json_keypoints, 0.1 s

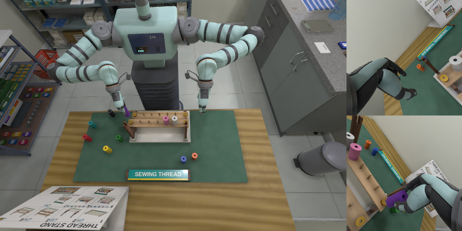R 429 -109 238, 0 0 -100, 98 21 0, 13, tips 13 21 104, 13 56 105, 5 37 53. L 447 270 268, 0 0 -100, -100 0 0, 25, tips 13 -13 104, 13 -65 105, 6 -37 62. Base. Camera 830 178 913, -48 -5 -88, -1 100 -5
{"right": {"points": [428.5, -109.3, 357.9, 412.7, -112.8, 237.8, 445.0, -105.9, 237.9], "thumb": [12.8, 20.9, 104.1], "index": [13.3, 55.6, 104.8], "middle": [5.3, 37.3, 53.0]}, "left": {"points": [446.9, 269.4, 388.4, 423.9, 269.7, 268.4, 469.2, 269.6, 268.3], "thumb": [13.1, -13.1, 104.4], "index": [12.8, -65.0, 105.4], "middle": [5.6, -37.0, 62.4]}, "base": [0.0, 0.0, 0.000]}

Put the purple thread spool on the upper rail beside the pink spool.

{"right": {"points": [430.9, -59.5, 359.2, 420.7, -61.0, 239.2, 440.3, -57.0, 239.2], "thumb": [14.6, 37.9, 99.4], "index": [15.8, 39.4, 99.3], "middle": [5.3, 37.3, 52.9]}, "left": {"points": [446.9, 269.9, 388.2, 423.9, 270.1, 268.3, 469.3, 270.0, 268.2], "thumb": [13.0, -12.3, 104.4], "index": [12.7, -65.2, 105.4], "middle": [5.6, -37.0, 62.5]}, "base": [-0.1, 0.0, 0.000]}
